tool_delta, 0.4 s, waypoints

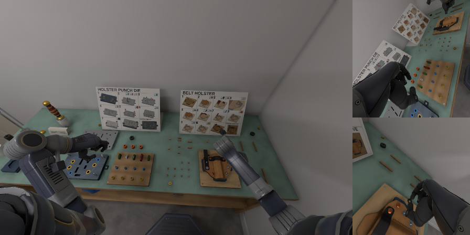R 316 701 295, 0 100 0, 100 0 -1, 3, tips 18 33 107, 19 58 108, 7 45 63, -10 43 56, -22 41 51. L -338 535 265, 0 100 0, -67 0 -74, 10, tips 17 -29 107, 18 -65 108, 6 -44 74, -10 -40 66, -22 -39 59. Base. Head 3 48. Camera 768, 0 74 67, 100 0 0

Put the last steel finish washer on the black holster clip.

R509401500500500460497t500504498i501494497m500500501r500500500l500500501 L500500500500500500501t500500500i500500500m500500499r500500499l500500500 E501500
